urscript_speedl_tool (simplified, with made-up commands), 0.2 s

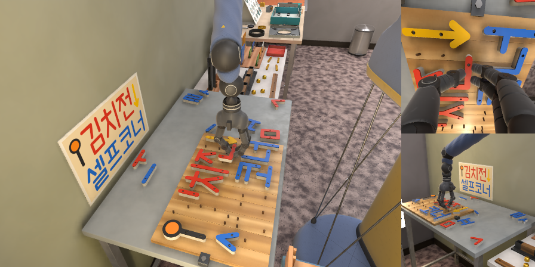R 85 665 735, 4 100 -4, 95 -5 -31, 9, tips 0 -16 176, 15 15 178, -15 15 178. Base. Camera 724, -3 62 78, 100 5 0

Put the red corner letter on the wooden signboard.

speedl(in_tool([0.002, -0.001, 0.025, -0.01, -0.01, 0.00]), a=5)
rq_move(255)
set_thumb([0.000, 0.000, 0.000])
set_index([0.000, 0.000, 0.000])
set_middle([0.000, 0.000, 0.000])
set_base([0.000, 0.000, 0.00])
